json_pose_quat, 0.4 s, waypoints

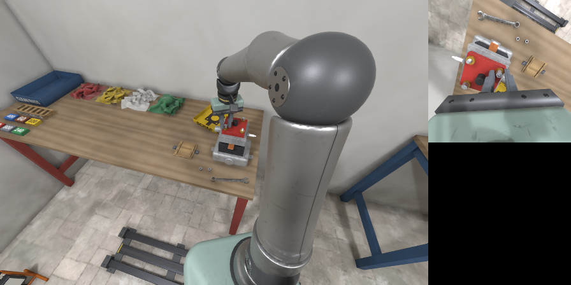R 499 5 222, 0 0 -100, -8 100 0, 21. Head -10 48. Camera 10 137 680, 66 -11 -75, -17 -99 0
{"arm": {"position": [0.499, 0.005, 0.222], "rotation": [0.002, -0.041, 0.999, -0.001], "gripper": 0.021}, "head": [-0.171, 0.844]}

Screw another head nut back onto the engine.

{"arm": {"rotation": [0.002, -0.475, 0.880, 0.000]}, "head": [-0.173, 0.844]}
